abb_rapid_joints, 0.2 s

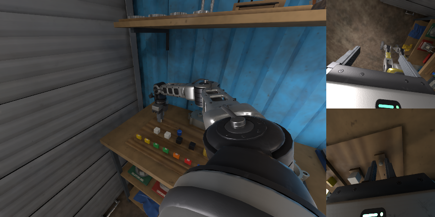R joints 67 70 -80 54 -90 76 -16, 427 -590 44, 0 0 -100, 0 -100 0, 24. L joints -9 127 29 113 130 -90 35, 340 300 354, 0 0 -100, 0 -100 0, 110. Torso joints 463. Base. Head -58 32. Camera 87 -76 508, 45 -72 -53, -85 -53 0
T_ROB_R: MoveAbsJ [67.0,69.7,-79.7,54.4,-89.6,76.2,-16.1], vmax, fine, tool0;
T_ROB_R: g_MoveTo 23.6;
T_ROB_L: MoveAbsJ [-8.6,127.1,29.0,112.5,130.3,-90.2,35.1], vmax, fine, tool0;
T_ROB_L: g_MoveTo 110.0;
Set_torso [462.8];
Set_base [0.0,0.0,0.0];
Set_head [-58.0,32.0];

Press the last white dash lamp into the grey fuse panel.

T_ROB_R: MoveAbsJ [66.6,69.6,-79.8,54.3,-89.5,75.8,-16.2], vmax, fine, tool0;
Set_base [-0.2,0.0,0.0];
Set_head [-57.9,32.0];
